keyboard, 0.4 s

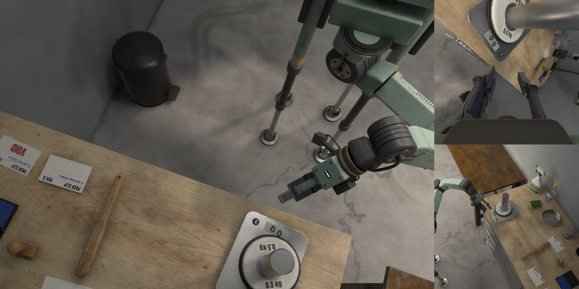R 164 827 191, -63 74 -24, -63 -66 -41, 45. Camera 1883, -1 94 35, 100 1 0

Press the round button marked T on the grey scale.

> d12 r13 w5 z29
